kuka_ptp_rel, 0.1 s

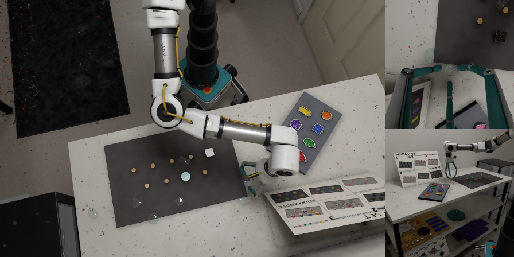R joints 47 43 -54 85 57 -99 -90, 573 -382 45, -11 -13 -99, -53 84 -5, 48, tips 0 -30 200, 27 15 200, -26 15 200. Torso joints 448. Base. Camera 544 -661 1242, -21 22 -95, 74 67 -1

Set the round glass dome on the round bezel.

PTP_REL {A1 0.07, A2 -0.03, A3 0.00, A4 -0.16, A5 0.17, A6 -0.03, A7 -0.41}
GRIP(48.3)
